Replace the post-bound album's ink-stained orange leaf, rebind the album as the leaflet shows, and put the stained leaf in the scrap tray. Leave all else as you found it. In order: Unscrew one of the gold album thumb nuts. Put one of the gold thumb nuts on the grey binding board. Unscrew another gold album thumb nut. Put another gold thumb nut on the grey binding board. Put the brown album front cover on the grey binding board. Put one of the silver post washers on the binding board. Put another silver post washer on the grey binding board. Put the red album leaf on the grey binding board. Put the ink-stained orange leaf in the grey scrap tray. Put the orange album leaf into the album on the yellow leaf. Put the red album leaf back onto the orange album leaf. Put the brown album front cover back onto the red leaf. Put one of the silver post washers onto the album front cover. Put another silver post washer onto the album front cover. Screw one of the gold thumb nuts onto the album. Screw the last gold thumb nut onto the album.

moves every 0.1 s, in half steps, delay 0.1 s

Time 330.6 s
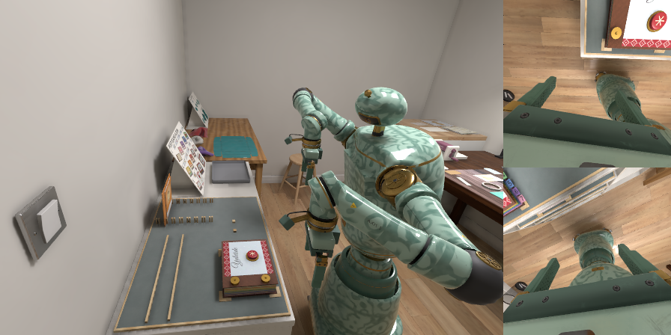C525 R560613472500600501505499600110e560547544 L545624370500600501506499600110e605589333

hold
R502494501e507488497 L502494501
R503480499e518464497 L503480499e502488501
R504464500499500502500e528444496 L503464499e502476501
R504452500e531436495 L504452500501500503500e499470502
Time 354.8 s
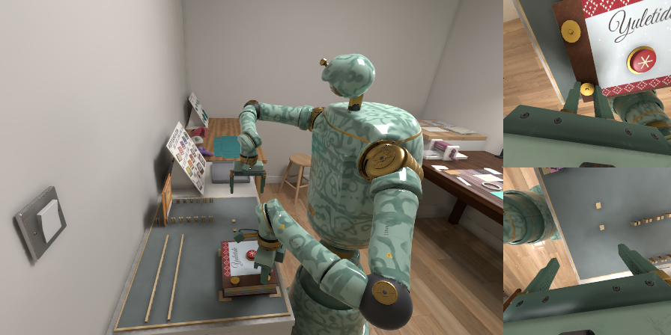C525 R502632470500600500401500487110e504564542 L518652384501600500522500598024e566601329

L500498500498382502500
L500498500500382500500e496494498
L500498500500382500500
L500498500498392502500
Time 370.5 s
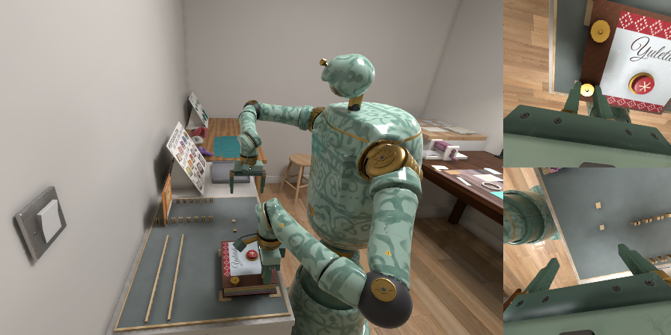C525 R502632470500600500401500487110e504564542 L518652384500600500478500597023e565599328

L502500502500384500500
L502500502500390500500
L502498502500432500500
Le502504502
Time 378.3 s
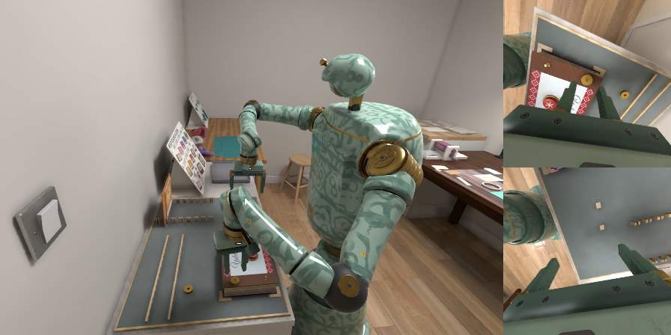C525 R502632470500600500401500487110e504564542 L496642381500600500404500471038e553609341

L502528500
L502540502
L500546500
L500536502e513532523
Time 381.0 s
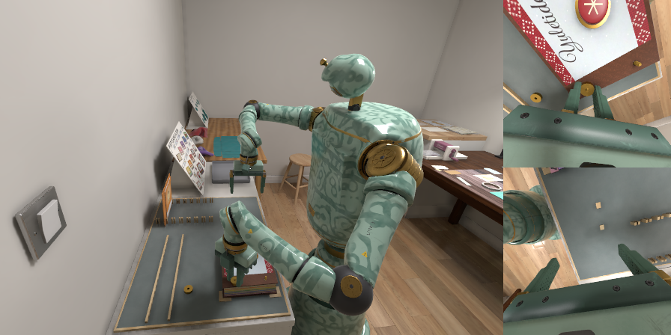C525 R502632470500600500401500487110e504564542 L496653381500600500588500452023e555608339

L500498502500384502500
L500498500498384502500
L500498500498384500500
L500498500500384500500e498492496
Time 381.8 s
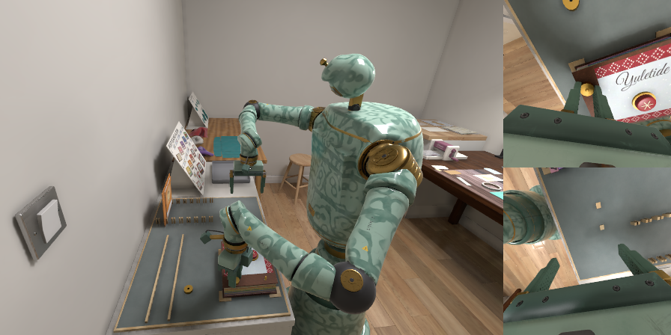C525 R502632470500600500401500487110e504564542 L496653381500600500531500595023e553602336

L500498500500384500500e496492496
L500498500498384500500
L500498500498384500500
L500498500500384500500
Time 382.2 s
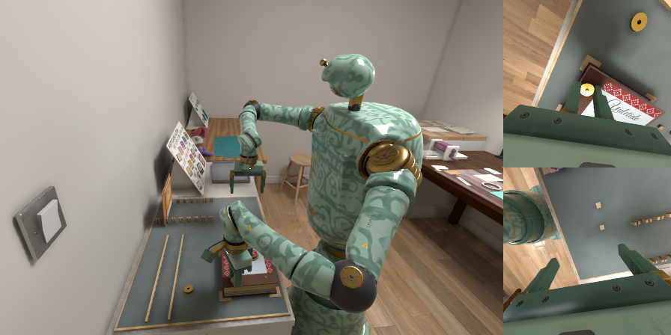C525 R502632470500600500401500487110e504564542 L496653381500600500447500585023e553600335

L500498500500394500500e498494498
L500498500498434500500
hold
L500498500500496500500
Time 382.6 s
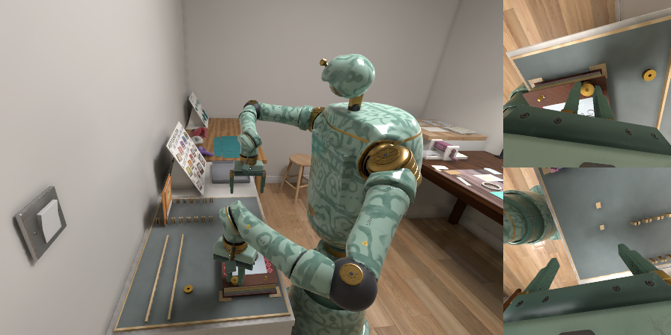C525 R502632470500600500401500487110e504564542 L496653381500600500404500529023e552598334

hold
L500498500500508500514
L500498500500548500511
L502498500500592500500
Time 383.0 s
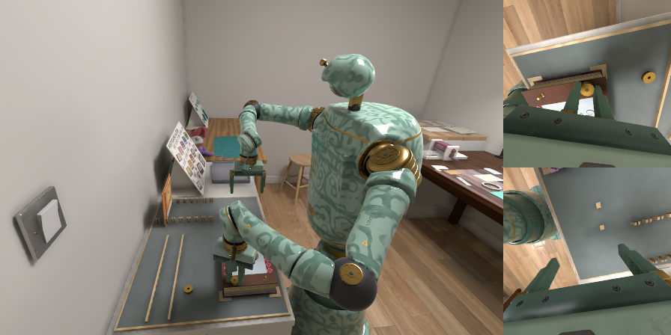C525 R502632470500600500401500487110e504564542 L496653381500600500404500529032e552598334

L502498502500612500500
L500498502500614500500
L500500500500614500500e505516507
L502500498500614500500
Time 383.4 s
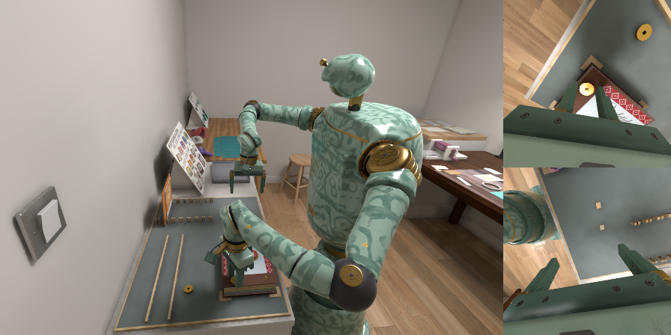C525 R502632470500600500401500487110e504564542 L496652381500600500452500588034e552599335

L502500500500614498500
L502500500500616498500
L500500502500616500500e503516508
L500500502500614500500
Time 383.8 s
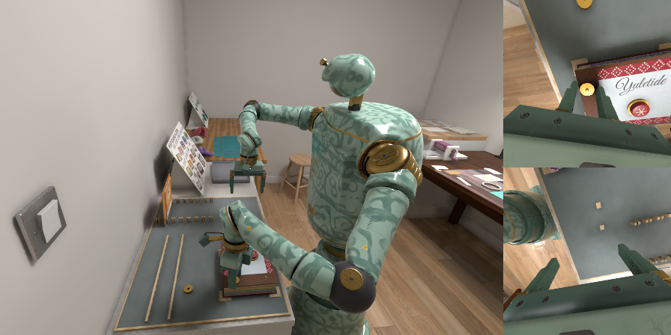C525 R502632470500600500401500487110e504564542 L496652381500600500537500593034e553602336

L502498500500614500500
L500498498500614500500e505514507
L500500500500614500500
L502500502500616500500
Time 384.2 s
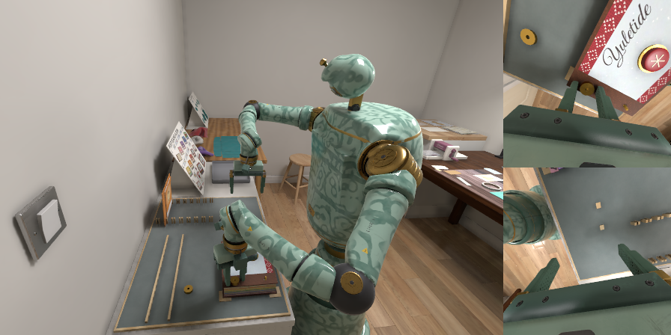C525 R502632470500600500401500487110e504564542 L496652381500600500595500531034e554605338

L502500502500616500500
L500498500500614500500e503516510
L500498498500614500500
L502500500500616500500
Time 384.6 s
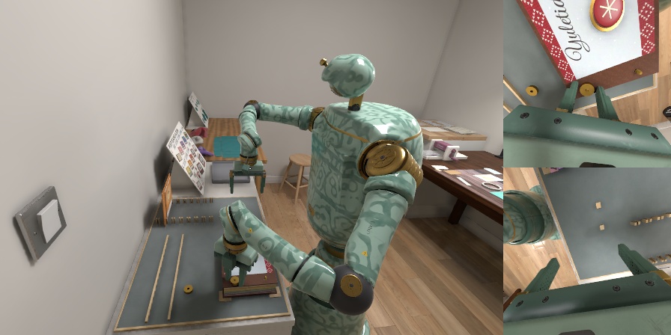C525 R502632470500600500401500487110e504564542 L496652381500600500584500446034e555608339

L500500500500616500500e503516512
L500500500500614500500
L500500500500614500500
L502498500500614500500e504518514
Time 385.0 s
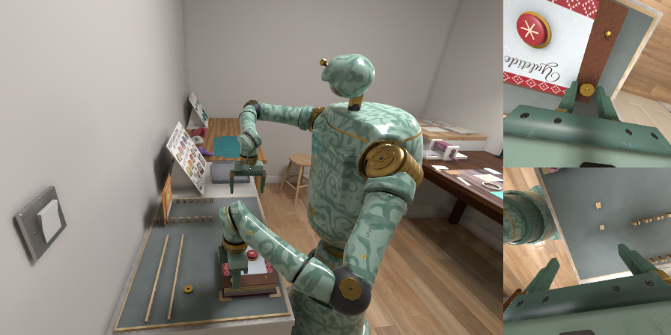C525 R502632470500600500401500487110e504564542 L496653381500600500512500401034e556611342

L502498500500614500500
L500500502500598500466
L500500502500516500500
L502500500500428500500e499492494
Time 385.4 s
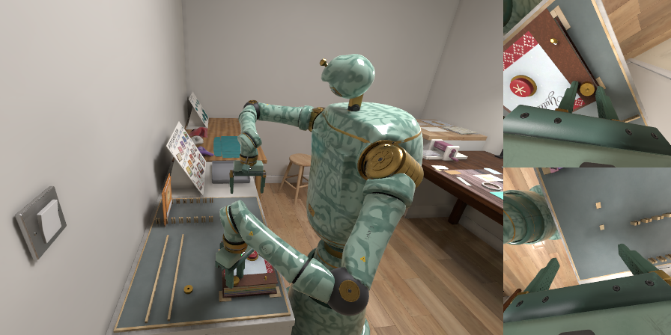C525 R502632470500600500401500487110e504564542 L496652381500600500435500424032e556615344

L502498500500388500500
L502498500498382500500
L502498500498382500500e497486488
L502498500500382502500
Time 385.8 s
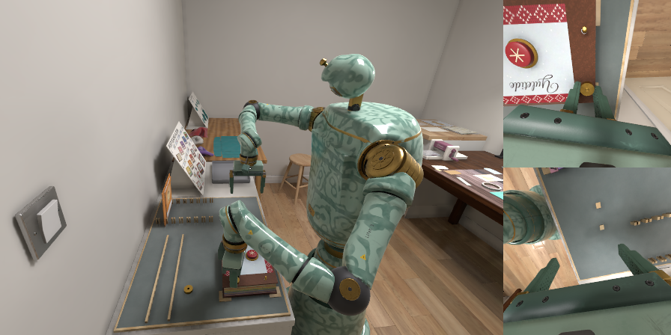C525 R502632470500600500401500487110e504564542 L496652381500600500498500400025e555611342

L500498500498382502500
L500498500500382500500
L500498502500382500500e497488494
L500498502500382500500
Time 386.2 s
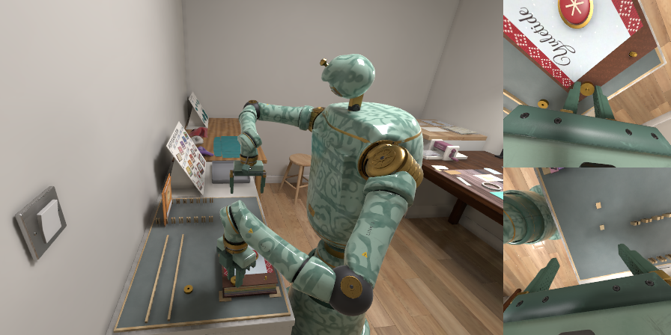C525 R503632470500600500401500487110e504564542 L496652381500600500578500437025e555608339

L500498502500382500500
L500498500500382500500
L500498500500382500500e497492494
L500498500498382500500
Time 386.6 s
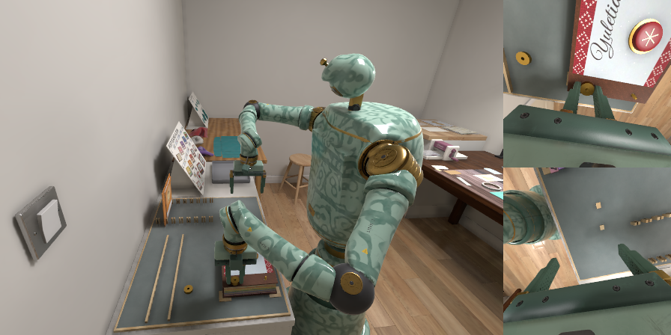C525 R503632470500600500401500487110e504564542 L496652381500600500598500521025e554605338

L500498500498384502500
L500498500500384502500
L500498500500382502500
L500498500498382500500e498492496
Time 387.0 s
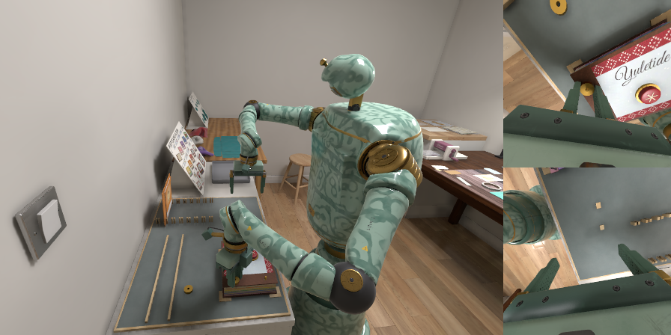C525 R502632470500600500401500487110e504564542 L496652381500600501545499589025e553602336

L500498500498382500500
L500498500498382500500
L500498500498384500500
L500498500498384500500e498492496
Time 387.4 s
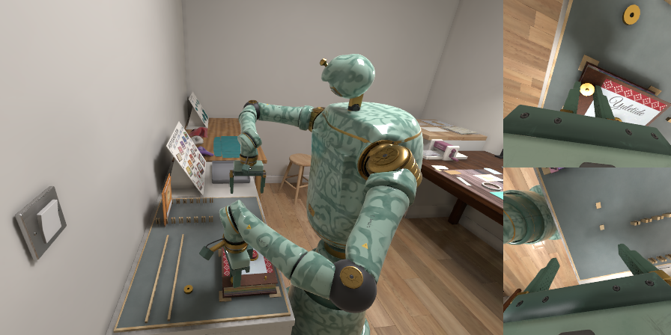C525 R502632470500600500401500487110e504564542 L496652381500600501457500590025e553600335

L500498500498382500500
L500498500498390500500
L500498500498432500500
L502498500500476500500
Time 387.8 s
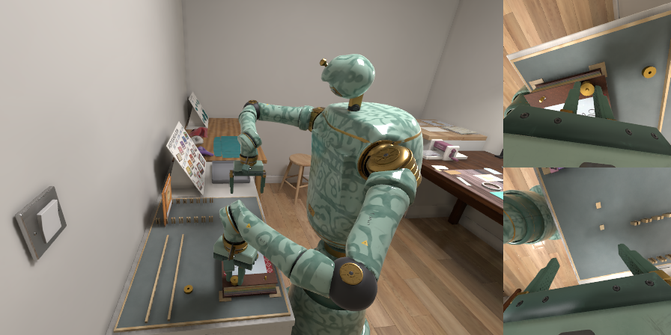C525 R502632470500600500401500487110e504564542 L496652381500600500403500526025e552597334

hold
hold
L500498500500550500514
L500498500500600500509
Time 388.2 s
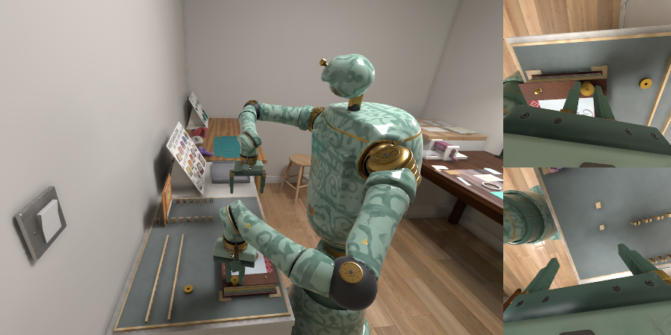C525 R502632470500600500401500487110e504564542 L496652381500600500401500516025e552597334

L502498500500616500500e505516505
L502500500500618500500
L502500500500618498500
L502500500500616498500
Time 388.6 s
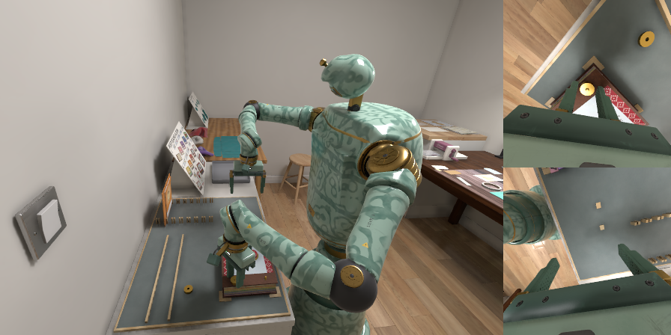C525 R502632470500600500401500487110e504564542 L496652381500600500444499583034e553600335

L500500500500616500500
L500498500500618500500e505516507
L502498500500618500500
L500500500500616500500
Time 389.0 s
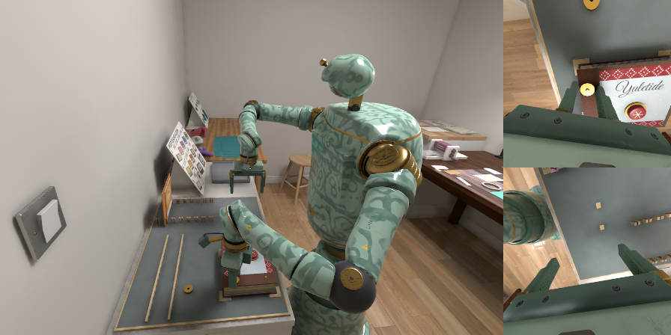C525 R502632470500600500401500487110e504564542 L496652381500600500530500595034e553602336

L500500502500616500500
L502500500500618500500e503516510
L502498500500618500500
L502500500500616500500
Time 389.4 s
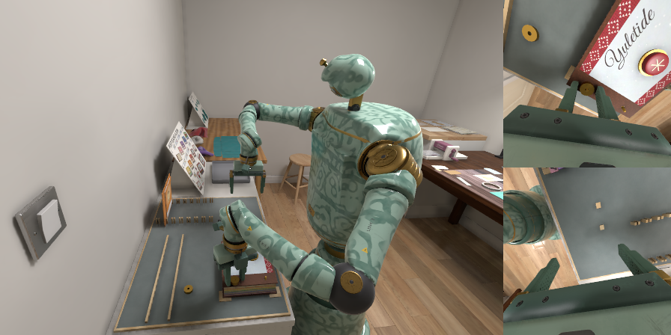C525 R502632470500600500401500487110e504564542 L496652381500600500593500536034e554605337

L500500500500616500500e503514510
L500500500500618500500
L500500502500618500500
L502500500500616500500e503518512
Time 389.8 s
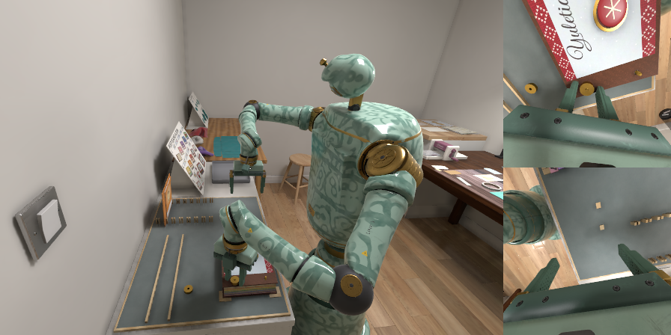C525 R502632470500600500401500487110e504564542 L496652381500600501586500449034e555608339

L502498500500616500500
L500498500500618500500
L500498500500618500500e504516514
L500500502500618500500
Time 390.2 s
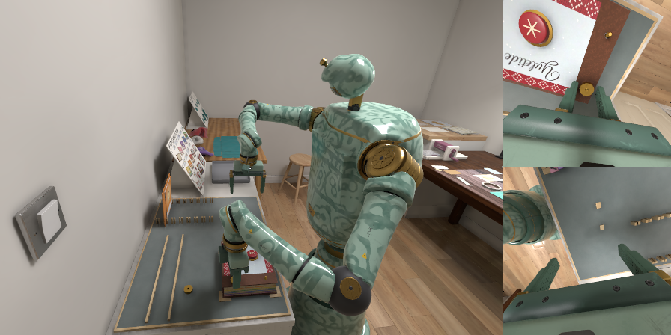C525 R502632470500600500401500487110e504564542 L496652381500600500514500401034e555611341

L502500502500618500500
L500500500500600500466e503516512
L500500500500518500500
L502500500500430500500
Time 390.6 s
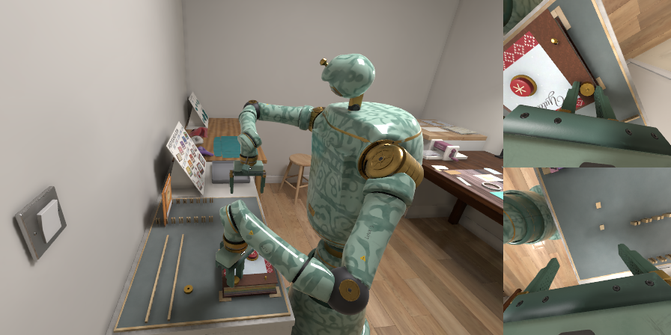C525 R502632470500600500401500487110e504564542 L496652381500600500435500424024e556614344

L502500500500388500500e497486488
L502500500500382500500
L500500500498382500500
L500500500498382500500e497486490
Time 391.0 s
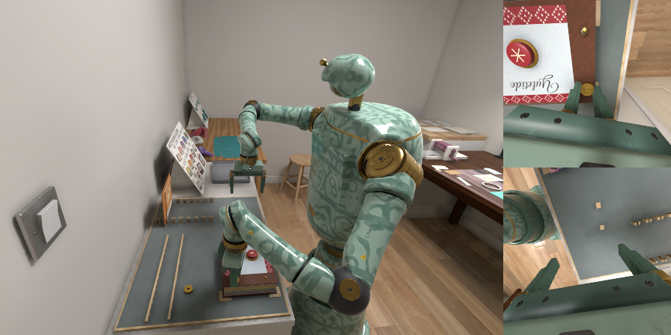C525 R502632470500600500401500487110e504564542 L496652381500600501498501400023e556612342

L502500500498382502500
L502500500498382502500
L502498500500384500500
L502498500500382500500e495488495
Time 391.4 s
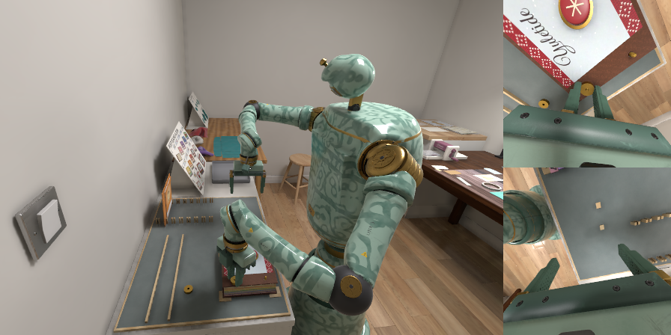C525 R502632470500600500401500487110e504564542 L496652381499600500577500437023e555608339

L500498500500382500500
L500498500500384500500
L502498500500382500500
L502498500500382500500e499490494
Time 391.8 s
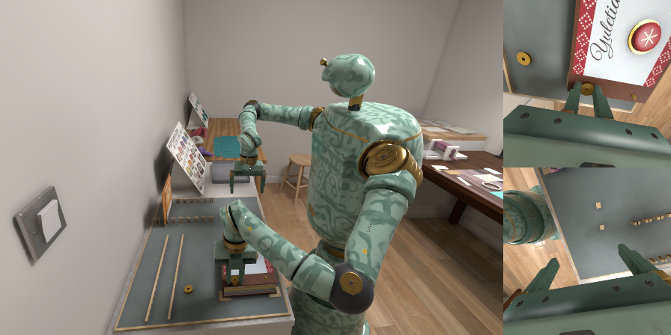C525 R502632470500600500401500487110e504564542 L496652381500600500598500521023e554605338

L502498500500384502500
L500498500498384502500
L500498500498382500500
L500498500500382500500e497492494
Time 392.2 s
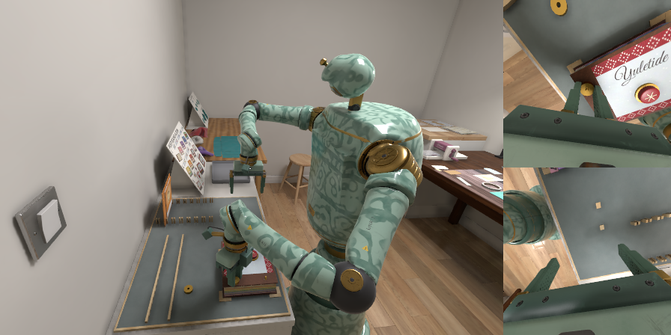C525 R502632470500600500401500487110e504564542 L496652381500600500545500589023e553602336

L500498500500382502500
L500498500498382502500
L500498500500382500500
L500498500500382500500
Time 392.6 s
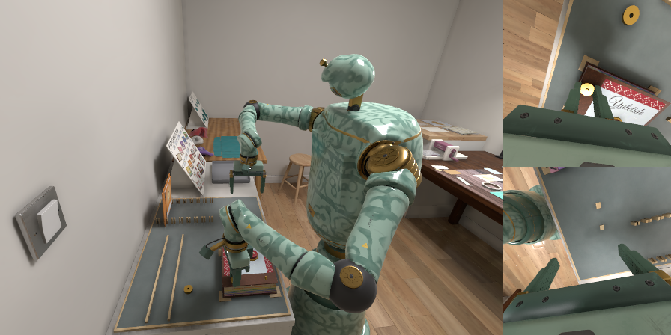C525 R502632470500600500401500487110e504564542 L496652381500600500458500591023e552599335

L500498500498384500500e498492498
L500498500498392500500
L500498500500432500500
L500498500500476500500
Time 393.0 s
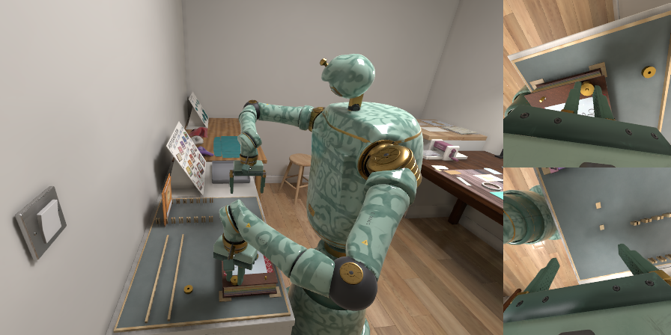C525 R502632470500600500401500487110e504564542 L496652381500600500403500526023e552597334

hold
hold
L500498500500550500515
L500498500500600500511
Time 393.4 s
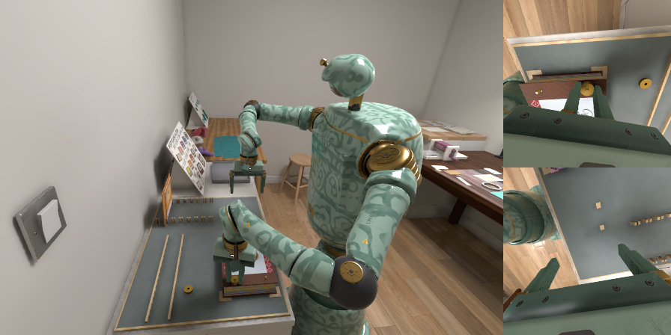C525 R502632470500600500401500487110e504564542 L496652381500600500401500516023e552597334

L502500500500616500500
L502500502500618500500e505518505
L502500502500618500500
L502500500500618500500
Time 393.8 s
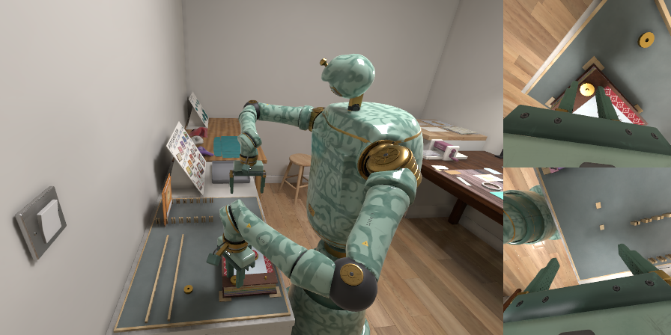C525 R502632470500600500401500487110e504564542 L496652381500600500444500583034e552599335

L500500500500618500500
L500500500500616498500
L502500500500616498500e503516510
L502500500500618500500
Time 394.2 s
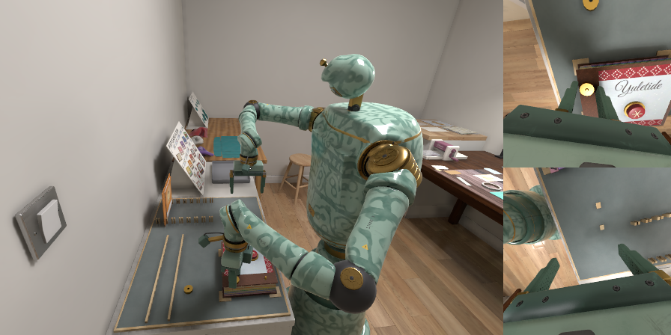C525 R502632470500600500401500487110e504564542 L496652381500600500530500595034e553601336

L502500500500618500500
L500500500500618500500
L500498500500618500500e503516510
L500500500500616500500
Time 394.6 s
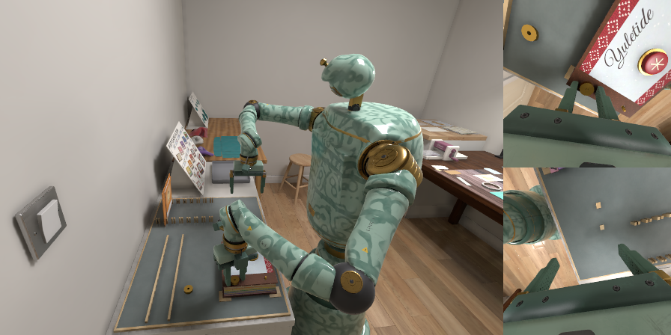C525 R502632470500600500401500487110e504564542 L496652381500600500593500536034e554604337

L500500502500616500500
L502500500500618500500
L502498500500618500500e505518509
L500498500500616500500
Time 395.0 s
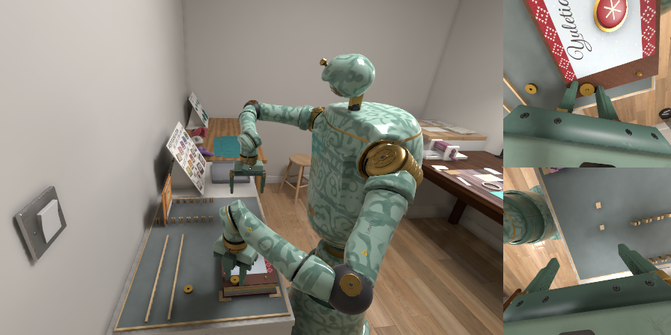C525 R502632470500600500401500487110e504564542 L496652381500600500586500449034e555607339

L500500500500618500500
L500500500500618500500e505516511
L502500500500618500500
L502500500500616500500
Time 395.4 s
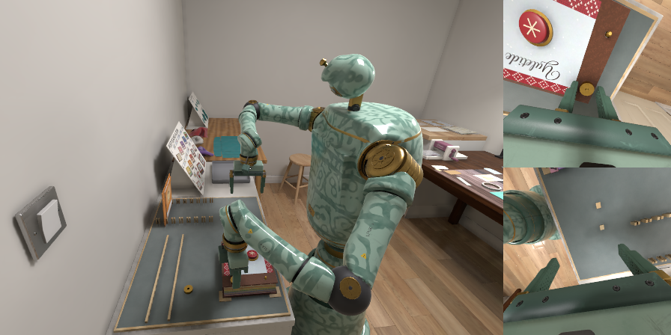C525 R502632470500600500401500487110e504564542 L496652381500600500514500401034e555611341

L502500500500616500500e504518516
L500500500500600500466
L500500502500518500500
L500498500500430500500
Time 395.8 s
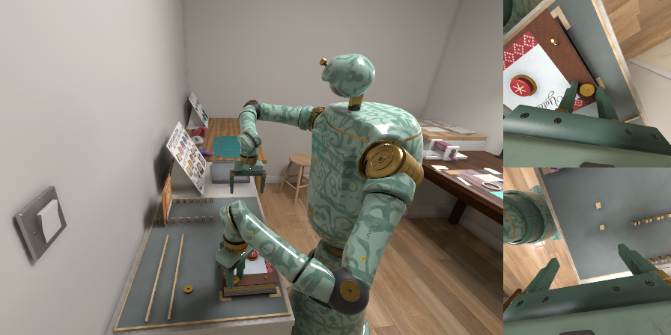C525 R502632470500600500401500487110e504564542 L496652381500600500435500424032e557615344

L500498500500390500500e495486489
L500498500500382500500
L500498500500382500500
L500498500498382500500e497486490
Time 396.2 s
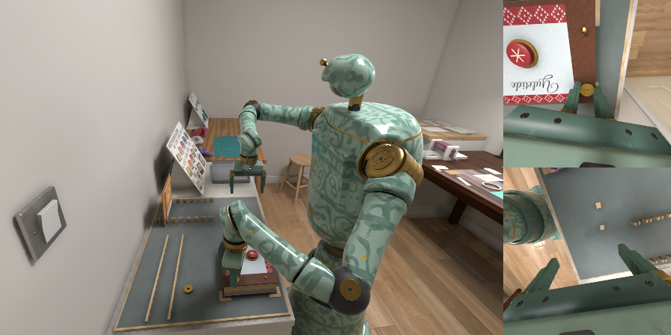C525 R502632470500600500401500487110e504564542 L496652381500600500498500400025e556612342

L500498500498382500500
L500498500498382500500
L502498500498382500500e497486490
L502498500498382500500
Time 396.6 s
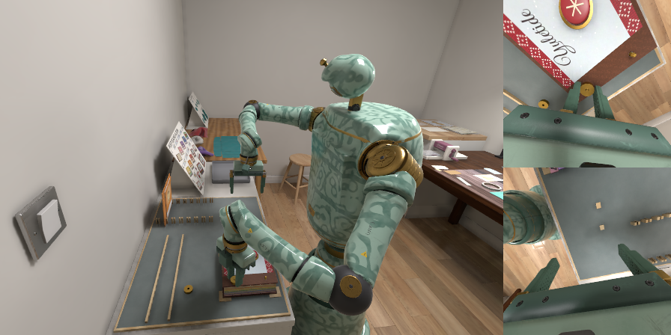C525 R502632470500600500401500487110e504564542 L496652381500600500577500437025e555608339

L502498500500384500500
L500498500500384500500
L500498500498382500500e497490494
L500498500498382500500
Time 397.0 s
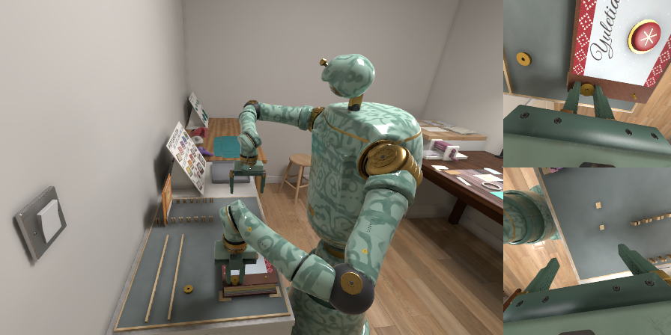C525 R502632470500600500401500487110e504564542 L496652381500600500598500521025e554605337

L502498500500384500500
L502498500500382502500
L502498500498382502500e500490496
L500498500498384500500
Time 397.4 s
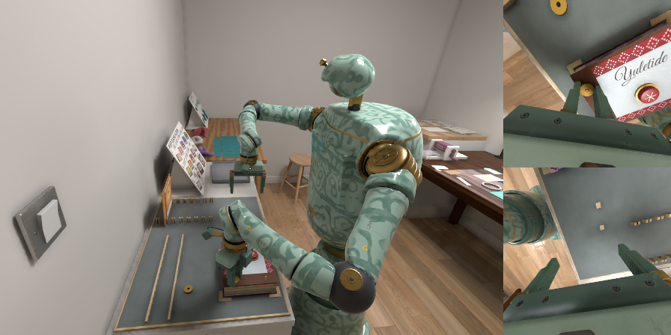C525 R502632470500600500401500487110e504564542 L496652381500600500544499590025e553602336

L500498500500384500500
L500498500498382500500
L500498500498382500500e498492496
L502498500498382502500
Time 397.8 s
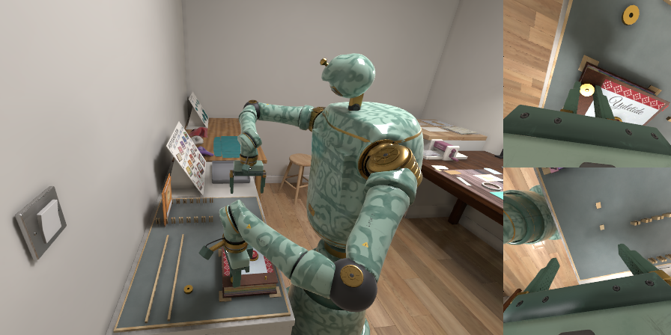C525 R502632470500600500401500487110e504564542 L496652381500600500458500591025e552599335

L502498500498384500500
L502498500500390500500
L500498502500432500500
L500498502500476500500
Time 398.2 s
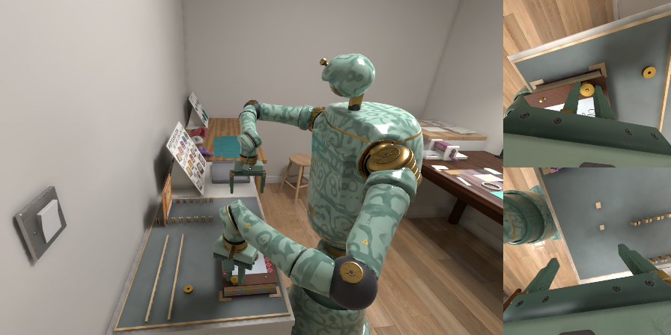C525 R502632470500600500401500487110e504564542 L496652381500600500403500526025e552597334

hold
hold
hold
hold
L502498500500550500514
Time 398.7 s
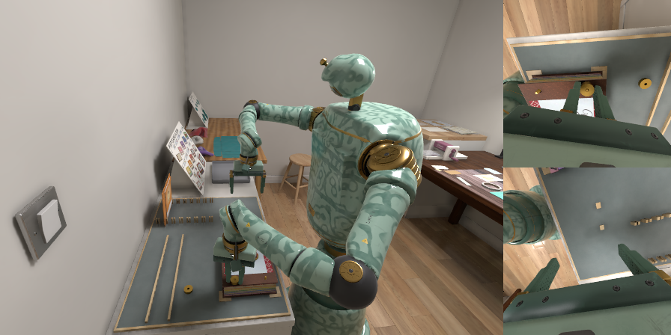C525 R502632470500600500401500487110e504564542 L496652381500600500401500516025e552596334

L502498500500600500509e504514504
L502498500500616500500
L502500500500618500500
L500498500500618500500
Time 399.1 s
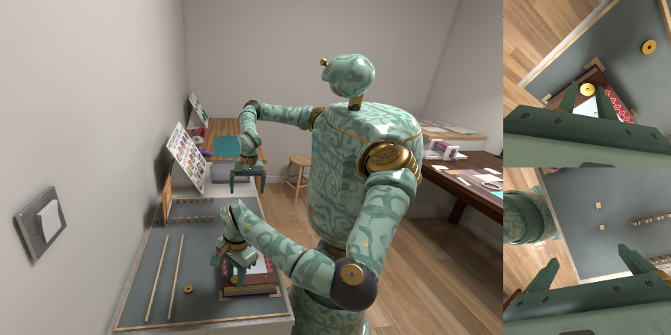C525 R502632470500600500401500487110e504564542 L496652381500600500435500576034e552598335

L500498500500618498500e501514508
L500500500500618498500
L500500500500616500500
L502500500500616500500
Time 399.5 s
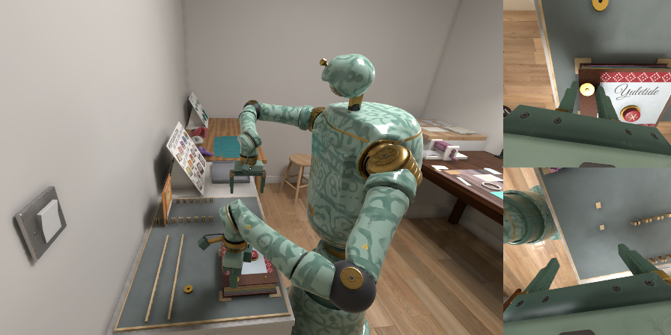C525 R502632470500600500401500487110e504564542 L496652381500600500520500598034e553601336

L502500500500618500500e503516508
L500500502500618500500
L500500502500616500500
L500498500500618500500
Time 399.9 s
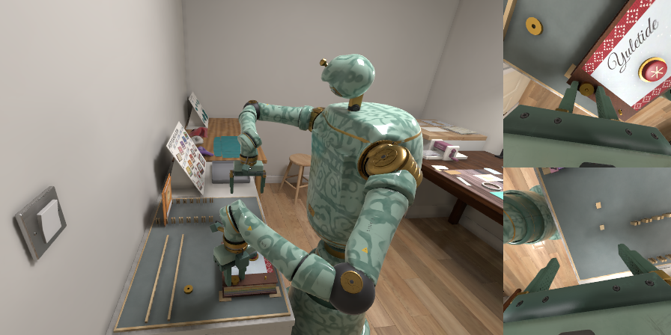C525 R502632470500600500401500487110e504564542 L496652381500600500589500546034e554604337

L502498500500618500500e503516510
L502498500500616500500
L502500500500618500500
L500500500500618500500e503516512
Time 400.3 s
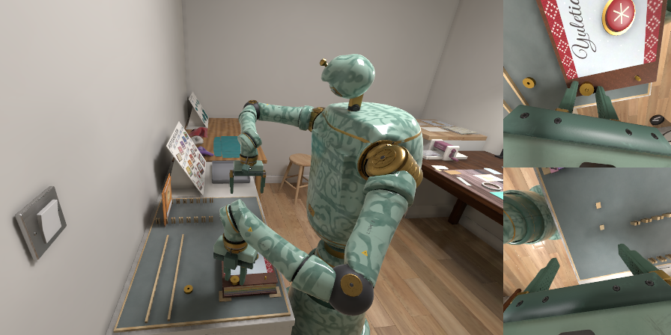C525 R502632470500600500401500487110e504564542 L496652381500600501591500459034e554607339

L500500500500618500500
L502500500500616500500
L500498500500616500500e503516512
L500500500500616500500
